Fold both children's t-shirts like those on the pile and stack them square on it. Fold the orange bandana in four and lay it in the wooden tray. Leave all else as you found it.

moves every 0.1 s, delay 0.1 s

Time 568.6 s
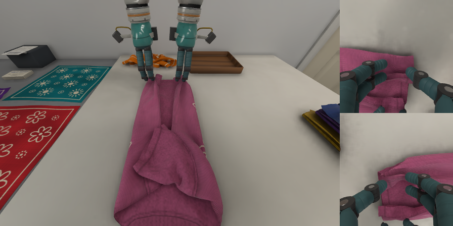C545 R511551347492600496500496400028t500477645i512522647m488522646e548472286 L486551346507600496502504600029t500523646i512478647m488477647e447467288 E500545

R499508500 L500507500
R500511500 L500510500
R501511500 L500511501
R500511500 L500511500
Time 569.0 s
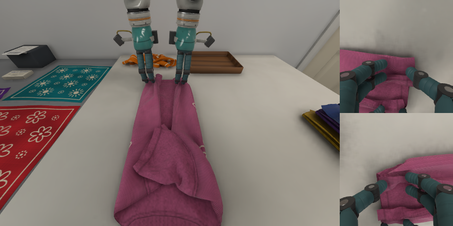C545 R511554347492600496500496400028t500477645i512522647m488522646e547475285 L486554346507600496502504600029t500523646i512478647m488477647e448469288 E500545

R500509500 L501508500
L500505500
Rt500498501i500501500
Li500499500
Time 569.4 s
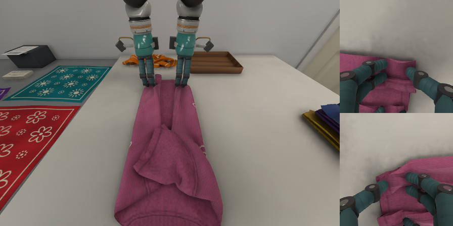C545 R511557347492600496499496400026t500478645i512522646m488522646e545477285 L486558347507600496502504600029t500523645i512478646m488477647e449472288 E500545

hold
R500504499t500497502
Li500498501
Rt500496502 L500503501
L500504501
Rt500495502 L500504500i500498501
Rt500495502
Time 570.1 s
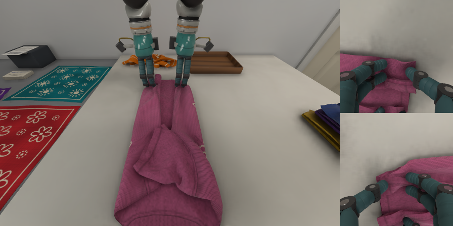C545 R511557348492600497499497400027t500478645i512522646m488522646e545477285 L486558347507600496502504600028t500523645i512478646m488477646e449473288 E500545

Lm500501500
Rt500495502
Rt500501500i500499500m500499500 Lt500498500i500501500m500502500
Rt500505499i500496499m500496499 L500504499t500492498i500506499m500506499
R500505498t500508498i500494499m500494499 Lt500487496i500510497m500510497
Lt500487496i500510498m500510497
Rt500509497i500492498m500493498 Lt500490497i500509498m500509498
